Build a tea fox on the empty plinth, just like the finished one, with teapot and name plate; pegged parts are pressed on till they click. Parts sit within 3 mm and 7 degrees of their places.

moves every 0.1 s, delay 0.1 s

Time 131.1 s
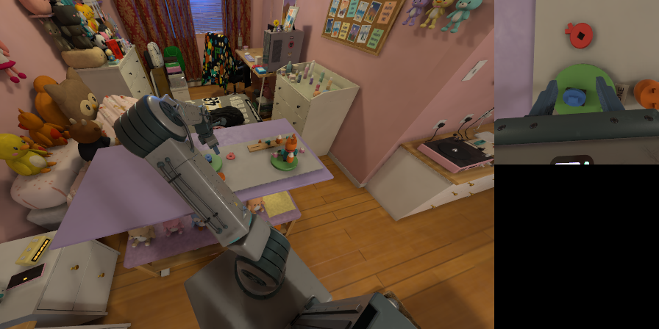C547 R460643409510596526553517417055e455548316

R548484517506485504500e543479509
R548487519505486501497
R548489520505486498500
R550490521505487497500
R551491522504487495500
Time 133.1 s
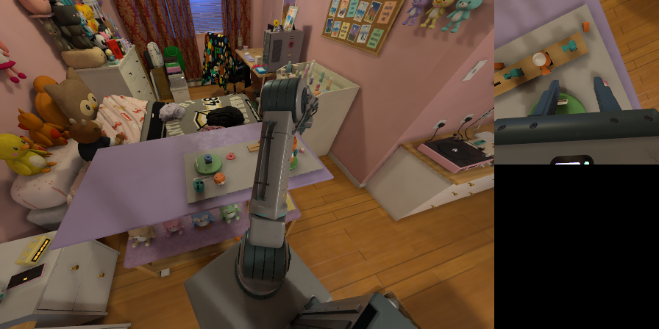C547 R567640436504593536600497498049e522549345

R532527477500492502500
R524529481500495502500
R512527490500497501500
R505521497500498501500
R501512500
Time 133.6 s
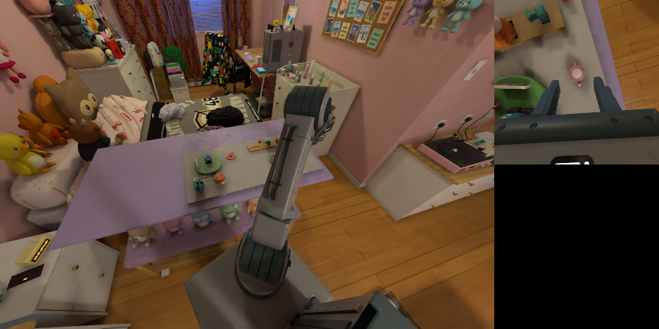C547 R580654427497593536600500509049e537553345

R501504500
R500500500
hold
R500501501500501500500
R499507503500506500500
R498513505500510500500
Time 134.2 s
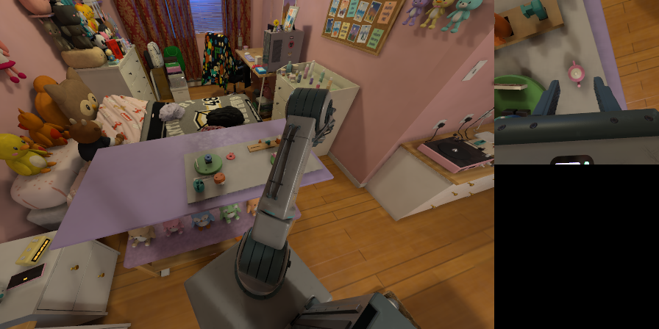C547 R580656427497593536600500509049e538555346

R498519507500508500500
R500520508500504500500
R501517507
R500512505
R499506502
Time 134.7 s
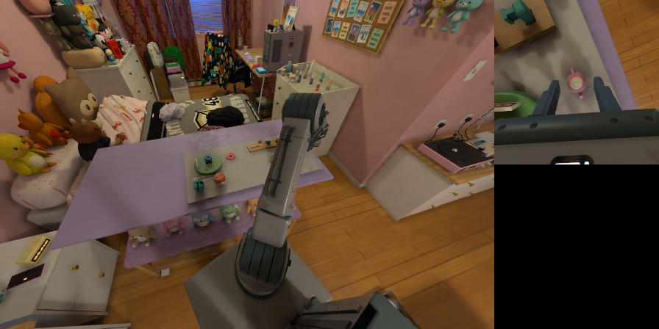C547 R580665431500593536600501498049e538560351

R500502500
hold
R500500500500500500465
hold
hold
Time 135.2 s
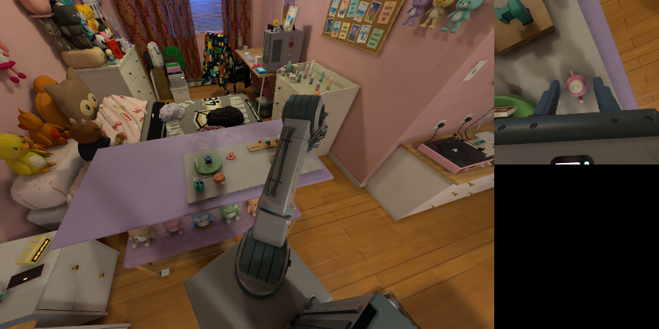C547 R580667431500593536600501498034e538561352

hold
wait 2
R499487500
R496474502
R489462505
R480458509
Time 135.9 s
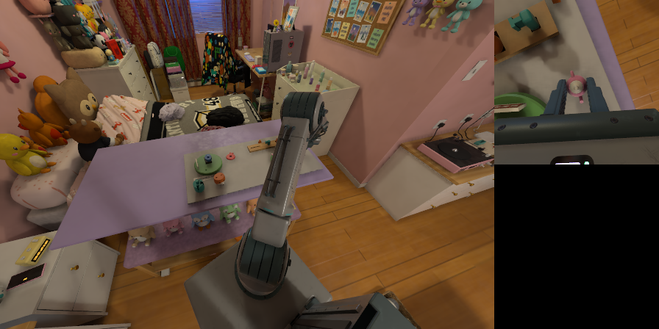C547 R579660432500593536600501498028e536559350

R469458511
R460463510500499500500
R453470505
R449476500500498500500
R446482495e467482485
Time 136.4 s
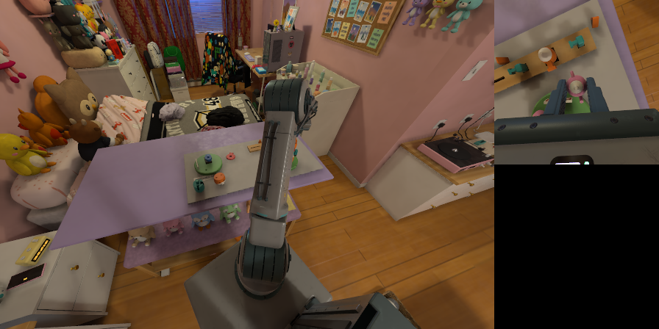C547 R562642436500593536600500499028e523549345

R446487491500498500500
R445492486
R446495482499498500500
R446498480
R447500479500498500500
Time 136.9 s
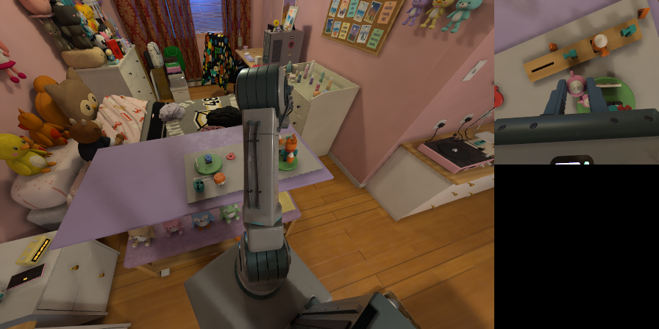C547 R533635430499593536600500502028e508540335

R448503477
R448504475500498500500
R448506475
R448507476499498501500
R449509475
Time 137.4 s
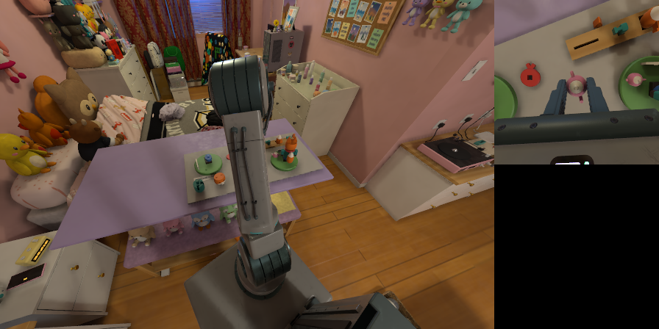C547 R506637417498593537600500505028e497533323

R450510475
R450512475500498500500
R449513476
R450514477500498500500
R449515478
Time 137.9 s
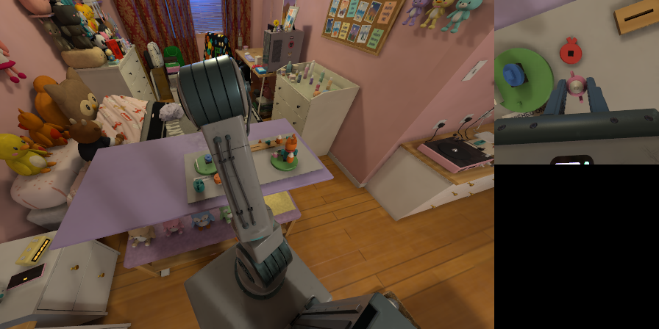C547 R476643403496593536600501508028e487532315

R449517479499498500500
R451519480
R455520483500499501500
R461519487500499501500
R473517491500499500500
